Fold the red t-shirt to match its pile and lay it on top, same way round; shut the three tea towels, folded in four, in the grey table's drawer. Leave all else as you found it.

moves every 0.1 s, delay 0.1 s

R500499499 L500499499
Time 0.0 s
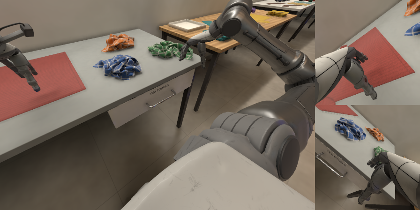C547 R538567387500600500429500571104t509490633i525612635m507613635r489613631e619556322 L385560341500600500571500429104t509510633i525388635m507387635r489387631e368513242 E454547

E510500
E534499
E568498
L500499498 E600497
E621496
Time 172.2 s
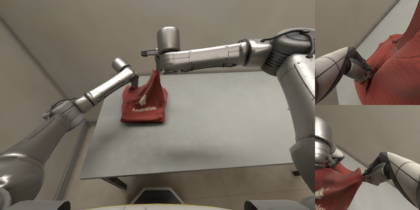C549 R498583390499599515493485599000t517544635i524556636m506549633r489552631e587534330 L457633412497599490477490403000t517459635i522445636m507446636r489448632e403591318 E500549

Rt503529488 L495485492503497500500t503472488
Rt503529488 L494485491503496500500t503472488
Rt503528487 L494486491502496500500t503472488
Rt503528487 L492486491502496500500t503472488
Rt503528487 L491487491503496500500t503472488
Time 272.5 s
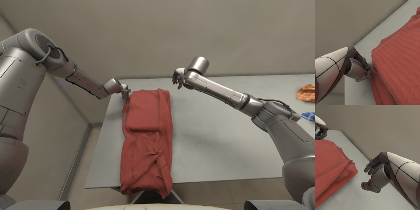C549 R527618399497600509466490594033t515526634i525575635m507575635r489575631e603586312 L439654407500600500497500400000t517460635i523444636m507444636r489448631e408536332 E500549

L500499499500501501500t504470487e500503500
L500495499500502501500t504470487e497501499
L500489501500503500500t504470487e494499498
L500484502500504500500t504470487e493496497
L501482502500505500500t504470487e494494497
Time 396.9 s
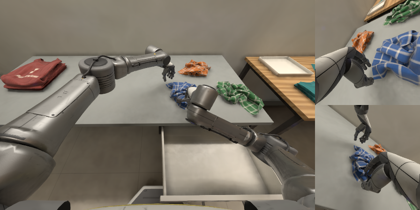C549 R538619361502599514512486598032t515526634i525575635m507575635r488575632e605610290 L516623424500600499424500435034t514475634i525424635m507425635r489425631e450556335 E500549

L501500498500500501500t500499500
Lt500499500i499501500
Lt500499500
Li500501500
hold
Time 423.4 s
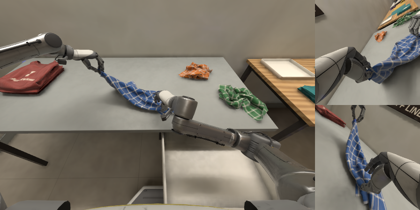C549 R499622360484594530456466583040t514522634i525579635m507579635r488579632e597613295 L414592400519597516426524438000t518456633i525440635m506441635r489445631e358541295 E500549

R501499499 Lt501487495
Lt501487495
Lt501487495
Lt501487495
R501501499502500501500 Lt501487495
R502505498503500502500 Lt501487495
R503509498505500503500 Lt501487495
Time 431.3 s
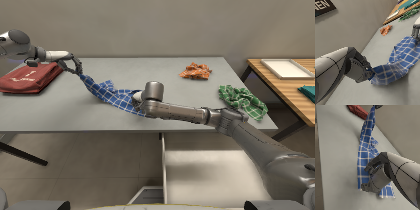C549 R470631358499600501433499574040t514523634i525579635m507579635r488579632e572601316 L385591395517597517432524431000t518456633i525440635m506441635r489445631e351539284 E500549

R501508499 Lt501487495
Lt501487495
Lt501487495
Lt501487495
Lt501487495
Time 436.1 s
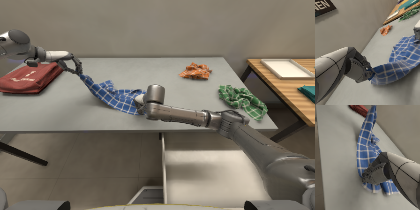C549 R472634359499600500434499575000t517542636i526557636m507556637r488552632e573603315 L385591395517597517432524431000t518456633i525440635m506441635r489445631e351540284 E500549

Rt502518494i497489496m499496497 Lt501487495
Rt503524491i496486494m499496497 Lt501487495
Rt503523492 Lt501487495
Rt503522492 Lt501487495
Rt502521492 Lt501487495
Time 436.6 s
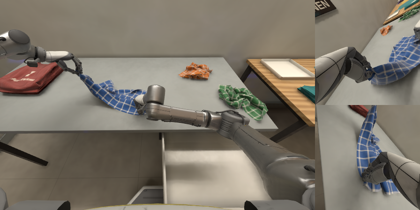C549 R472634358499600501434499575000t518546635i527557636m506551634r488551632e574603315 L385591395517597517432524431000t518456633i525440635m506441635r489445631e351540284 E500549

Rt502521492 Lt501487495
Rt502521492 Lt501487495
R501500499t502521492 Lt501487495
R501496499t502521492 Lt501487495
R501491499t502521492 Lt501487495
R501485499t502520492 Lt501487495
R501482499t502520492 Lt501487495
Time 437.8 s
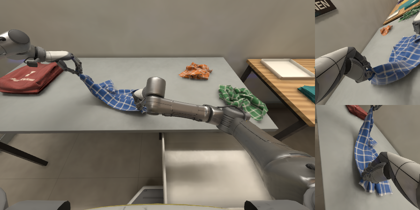C549 R473624358499600500434499575000t518547635i528558637m506552634r488551632e573598318 L385591395517597517432524431000t518456633i525440635m506441635r489445631e351539284 E500549

Rt502519492 Lt501487495
Rt502519492 Lt501487495
Rt502519492 Lt501487495
Rt502519493 Lt501487495
Rt502519493 Lt501487495
R501498499t502519493 Lt501487495
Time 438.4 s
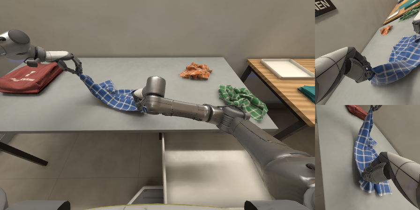C549 R473624358499600500434499575000t518547635i528557637m506552634r488551632e573598318 L385591395517597517432524431000t518456633i525440635m506441635r489445631e351539284 E500549

R504493499501500500500t502519492 L502496497501499499500t501487495
R507486499502500501500t502519492 L504493495501498499500t501487495
R512477499503500502500t502519492 L506488492502497499500t501487495
R515470498504501503500t502519493 L507485490502497499500t501487495
R518467499504501504500t502519493 L507484489503497498500t501487495
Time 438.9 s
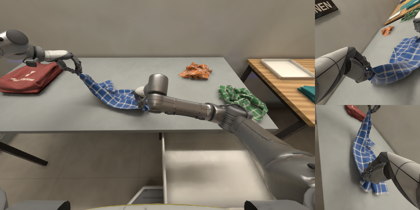C549 R476617358497600504434495575000t518547635i528557637m506552634r488551632e578596319 L387588393518596520435527429000t518456633i525440635m506441635r489445631e350537279 E500549

R518467499504501504500t502519493 L509484490503497498500t501487495
R518467500504501503500t502519492 L509484490502496498500t501487495e498487491
R518468499504501503500t502519492 L510483489502496498500t501487495e498486490
R519469499504501503500t502519492 L511482489502496498500t501487495
R519468499504501504500t502519493 L511482488502497498500t501487495
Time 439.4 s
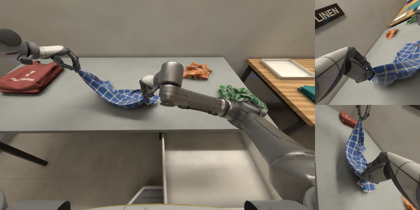C549 R485600358490599512436485575000t518547635i528557637m506552634r488551632e586590319 L391579388519595525441532426000t518456633i525440635m506441635r489445631e347530272 E500549

R519468500504501504500t502519493e518486500 L511482488502497498500t501487495
R520469500504501503500t502519493 L512482488503496498500t501487495
R520469499504501503500t502519492 L513481488503496498500t501487495
R520469499504501504500t502519492 L513481488502497498500t501487495
R521470500504501504500t502519492 L513481488502497498500t501487495
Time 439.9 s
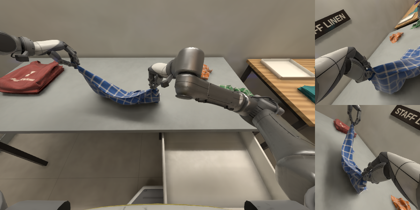C549 R494583359484597520439475575000t518547635i528557637m506552634r488551632e596583318 L396570383521593530447537424000t518456633i525440635m506441635r489445631e346524264 E500549

R521470500504501503500t502519493 L514481488503496498500t501487495
R522471499505501504500t502519493 L515481487504496498500t501487495
R522471499505501504500t502519493 L515481487505496498500t501487495
R523471499505501504500t502519492 L516480486505496498500t501487495
R523471500506501504500t502519492 L518480486505496497500t501487495
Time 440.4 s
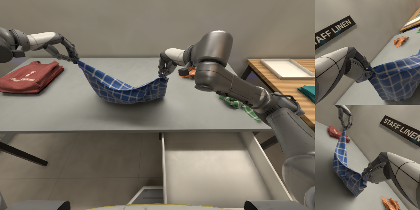C549 R505568360478593528442464573000t518547635i528557637m506552634r488551632e606578315 L403560377521590538454544423000t518456633i525440635m506441635r489445631e345521257 E500549

R523472500506500504500t502519492 L519480486505496497500t501487495
R523472500505500504500t502519493 L520479486505496497500t501487495
R524472500505501504500t502519493 L520479486504496497500t501487495
R525473500505501504500t502519493 L520479485504496497500t501487495
R526473500506501505500t502519493 L522478485505496498500t501487495
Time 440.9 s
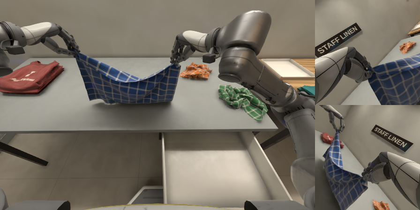C549 R517552360472588538446453570000t518547635i528557636m506552634r488551632e616573309 L413549370522586547463552423000t518456633i525439635m506441635r489445631e345519252 E500549

R526473500506501505500t502519492 L522477485505496498500t501487495
R526473500505501504500t502519492 L523477485505496497500t501487495
R526473500505501504500t502519492 L523478485505496497500t501487495
R526474500506501504500t502519493 L524477485505496498500t501487495
R526475500506501504500t502519493 L524477485504497498500t501487495
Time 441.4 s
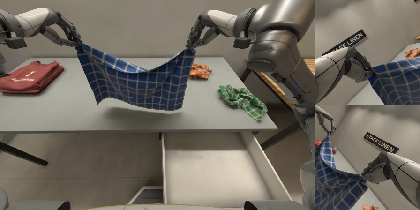C549 R530538361465581546451442565000t518547635i528557636m506552634r488551632e625570301 L424537363521580556471560426000t518456633i525439635m506441635r489445631e345519252 E500549

R522479500504501504500t502519493 L520481487504497498500t501487495
R516485500503501503500t502519493 L515486490503498499500t501487495
R508492500t502519492 L508492494t501487495
R503496499t502519492 L503496497t501487495
Rt502519492 Lt501487495
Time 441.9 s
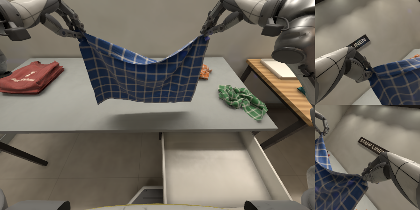C549 R538530362462577552455436562000t518547635i528557636m506552634r488551632e628568297 L432530359520577561475564427000t518456633i525439636m506441635r489445631e345519255 E500549

Rt502519493 Lt501487495
Rt502519493 Lt501487495
Rt502519493 Lt501487495
Rt502519493 Lt501487495
Rt502519493 L499500499t501487495
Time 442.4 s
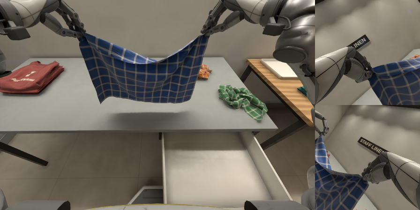C549 R538530362462577552455436562000t518547635i528557636m506552634r488551632e629568296 L432530359520577561475564427000t518456633i525439635m506441635r489445631e345519255 E500549

Rt502519492 Lt501487495
Rt502519492 Lt501487495
Rt502519492 Lt501487495
Rt502519493 Lt501487495
Rt502519493 Lt501487495
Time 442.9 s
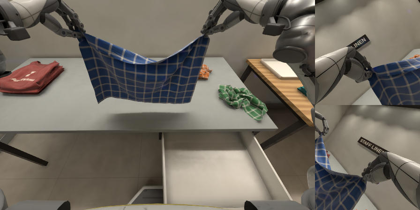C549 R538530362462577552455436562000t518547635i528557636m506552634r488551632e629568296 L432530359520577561475564427000t518456633i525439635m506441635r489445631e345519255 E500549

Rt502519493 Lt501487495
Rt502519493 Lt501487495
Rt502519492 Lt501487495
Rt502519492 Lt501487495
Rt502519492 Lt501487495
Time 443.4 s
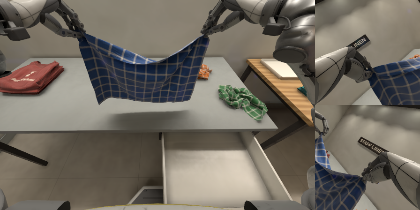C549 R538530362462577552455436562000t518547635i528557636m506552634r488551632e629568296 L432530359520577561475564427000t518456633i525439635m506441635r489445631e345519255 E500549

Rt502519493 Lt501487495
Rt502519493 Lt501487495
Rt502519493 Lt501487495
Rt502519493 Lt501487495
Rt502519493 Lt501487495
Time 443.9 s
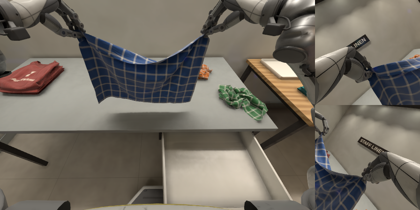C549 R538530362462577552455436562000t518547635i528557636m506552634r488551632e629568296 L432530359520577561475564427000t518456633i525439636m506441635r489445631e345519255 E500549

Rt502519492 Lt501487495
Rt502519492 Lt501487495
Rt502519492 Lt501487495
Rt502519493 Lt501487495
Rt502519493 Lt501487495
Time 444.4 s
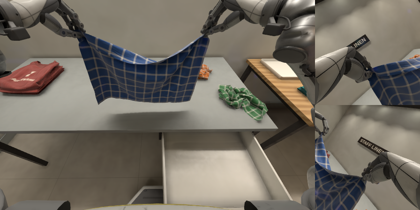C549 R538530362462577552455436562000t518547635i528557636m506552634r488551632e629568296 L432530359520577561475564427000t518456633i525439636m506441635r489445631e345519255 E500549

Rt502519493 Lt501487495
Rt502519493 Lt501487495
Rt502519492 Lt501487495
Rt502519492 Lt501487495
Rt502519492 Lt501487495
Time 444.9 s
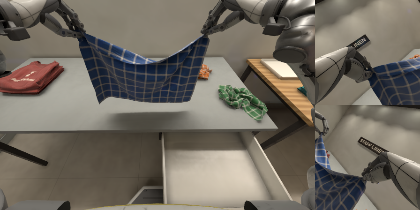C549 R538530362462577552455436562000t518548635i528557636m506552634r488551632e629568296 L432530359520577561475564427000t518456633i525439636m506441635r489445631e345519255 E500549

Rt502519493 Lt501487495
Rt502519493 Lt501487495
Rt502519493 Lt501487495
Rt502519493 Lt501487495
Rt502519492 Lt501487495
Rt502518492 Lt501487495
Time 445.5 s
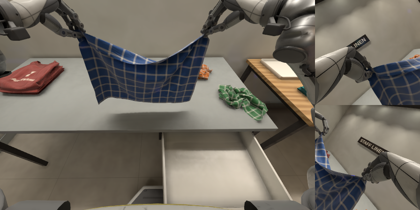C549 R538530362462577552455436562000t518548635i528557637m506552634r488551632e629568296 L432530359520577561475564427000t518456633i525439636m506441635r489445631e345519255 E500549

Rt502518492 Lt501487495
Rt502519493 Lt501487495
Rt502519493 Lt501487495
Rt502519493 Lt501487495
Rt502519493 Lt501487495
Rt502519493 Lt501487495
Rt502519493 Lt501487495
Rt502518493 Lt501487495
Rt502518492 Lt501487495
Rt502518492 Lt501487495
Rt502519493 Lt501487495
Rt502519493 Lt501487495
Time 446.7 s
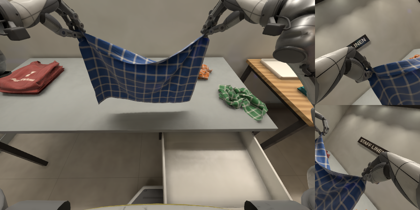C549 R538530362462577552455436562000t518548635i528557636m506552634r488551632e629568296 L432530359520577561475564427000t518456633i525439635m506441635r489445631e345519255 E500549

Rt502519493 Lt501487495
Rt502519493 Lt501487495
Rt502519493 Lt501487495
Rt502518493 Lt501487495
Rt502518492 Lt501487495
Rt502518492 Lt501487495
Rt502518493 Lt501487495
Rt502519493 Lt501487495
Rt502519493 Lt501487495
Rt502519493 Lt501487495
Rt502518493 Lt501487495
Rt502518493 Lt501487495
Rt502518493 Lt501487495
Rt502518493 Lt501487495 B495497500
Rt502518493 Lt501487495 B484492500
Rt502518493 L502497496501499500500t501487495 B471485501
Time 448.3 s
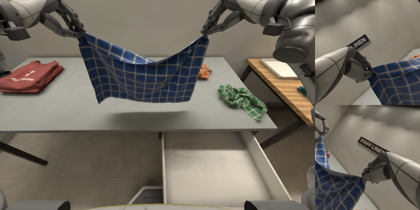C549 R538530361462577551455437563000t518548635i528557636m506552634r488551632e630568294 L432531358521577560475564427000t518456633i525439636m506441635r489445631e346519253 E500549

Rt502518493 Lt501487495 B459479501
Rt502518493 Lt501487495 B452475501
Rt502518493 Lt501487495 B450474501
Rt502518493 L500501501t501487495 B453475502
R499502504500500500500t502518493 Lt501487495 B460479501
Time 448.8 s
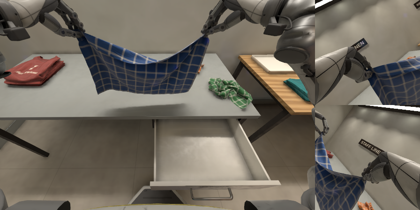C548 R538530362462577552455436562000t518548635i528557636m506552634r488551632e628568297 L432529359520576562476565428000t518456633i525439635m506441635r489445631e345519256 E500549

R498501503t502518493 Lt501487495 B471485501
Rt502518493 Lt501487495 B485492500
Rt502518493 Lt501487495
Rt502518493 Lt501487495
Rt502518493 Lt501487495
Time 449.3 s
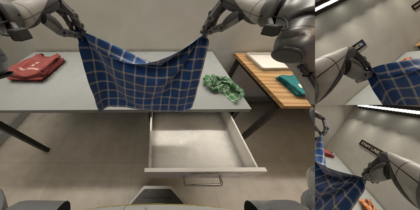C549 R538530363462577552455436562000t518548635i528557636m506552634r488551632e628569297 L432530359520577561476564427000t518456633i525439635m506441635r489445631e345519256 E500549

Rt502518493 Lt501487495
Rt502518493 Lt501487495
Rt502518493 Lt501487495
Rt502518493 Lt501487495
Rt502518493 Lt501487495
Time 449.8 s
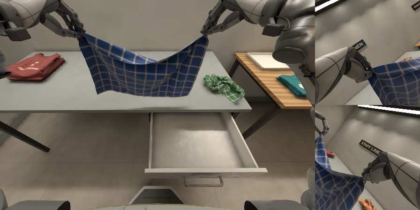C549 R538530362462577552455436562000t518548635i528557636m506552634r488551632e629568297 L432530359520576561476565428000t518456633i525439635m506441635r489445631e345519255 E500549

Rt502518493 Lt501487495
Rt502518493 Lt501487495
Rt502518493 Lt501487495
R501501499t502518493 L500501499t501487495
R504507499t502518493 L498507500t501487495
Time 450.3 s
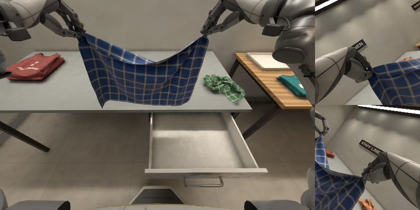C549 R538530362462577552455436562000t518548635i528557636m506552634r488551632e629568297 L432530359520576561476565428000t518456633i525439635m506441635r489445631e345519255 E500549

R507514500t502518493 L497514501t501487495
R510521500t502518493 L495521502t501487495
R511526500t502518493 L495526504t501487495
R511527500t502518493 L495527505t501487495
R509526501t502518493 L496527507t501487495
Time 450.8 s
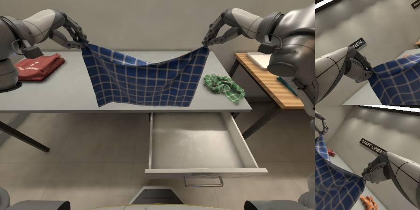C549 R543542363462577552455436562000t518548635i528557636m506552634r488551632e631578288 L429541361520576562476565428000t518456633i525439635m506441635r489445631e344523255 E500549

R506526502t502518493 L497526508499501500500t501487495
R503525504499501499500t502518493 L498525510498500500500t501487495
R502524508498501498500t502518493 L500524512497500501500t501487495
R502523512497500498500t502518493 L501523514497500501500t501487495
R501522515496500498500t502518493 L501522516496500501500t501487495
